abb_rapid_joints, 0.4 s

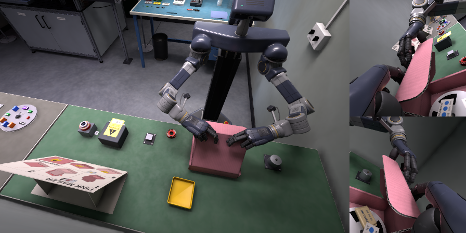R joints 29 71 -35 64 93 -82 -47, 613 -111 1048, 16 43 -89, 31 83 46, 89, tips 13 -6 124, 23 98 125, 6 98 125, -10 40 66, -21 39 60. L joints 30 79 -56 68 104 -63 -39, 612 35 1048, 17 -43 -89, -33 82 -46, 89, tips 13 6 124, 24 -99 125, 7 -98 126, -10 -40 66, -22 -39 59. Torso joints 492. Base. Camera 991 -183 1699, -58 -11 -81, -20 98 1
T_ROB_R: MoveAbsJ [28.7,71.4,-35.1,64.0,93.1,-81.8,-46.9], vmax, fine, tool0;
T_ROB_R: g_MoveTo 89.0;
T_ROB_R: Set_thumb [13.1,-5.7,123.9];
T_ROB_R: Set_index [23.3,98.3,125.4];
T_ROB_R: Set_middle [6.1,98.3,124.9];
T_ROB_R: Set_ring [-9.8,40.4,66.2];
T_ROB_R: Set_little [-21.0,39.0,59.5];
T_ROB_L: MoveAbsJ [29.7,78.8,-56.3,68.5,103.8,-63.3,-39.1], vmax, fine, tool0;
T_ROB_L: g_MoveTo 89.4;
T_ROB_L: Set_thumb [13.3,6.0,123.8];
T_ROB_L: Set_index [23.9,-98.6,125.4];
T_ROB_L: Set_middle [6.8,-98.2,125.6];
T_ROB_L: Set_ring [-9.7,-40.0,66.0];
T_ROB_L: Set_little [-21.6,-38.8,59.5];
Set_torso [492.3];
Set_base [0.0,0.0,0.0];

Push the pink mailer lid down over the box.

T_ROB_R: MoveAbsJ [31.0,63.5,-36.2,66.2,99.0,-87.4,-57.3], vmax, fine, tool0;
T_ROB_R: g_MoveTo 85.2;
T_ROB_R: Set_thumb [17.0,-2.2,124.9];
T_ROB_R: Set_index [23.6,98.4,125.4];
T_ROB_R: Set_middle [6.0,98.5,124.9];
T_ROB_R: Set_ring [-9.9,40.2,65.9];
T_ROB_R: Set_little [-21.6,39.0,59.7];
T_ROB_L: MoveAbsJ [32.3,69.9,-57.1,71.5,109.9,-67.6,-51.9], vmax, fine, tool0;
T_ROB_L: g_MoveTo 74.4;
T_ROB_L: Set_thumb [17.6,1.8,125.9];
T_ROB_L: Set_index [24.0,-98.1,125.3];
T_ROB_L: Set_middle [6.8,-98.2,125.7];
T_ROB_L: Set_ring [-9.8,-40.0,65.5];
T_ROB_L: Set_little [-21.6,-39.1,58.7];
Set_base [-0.1,-0.2,0.0];
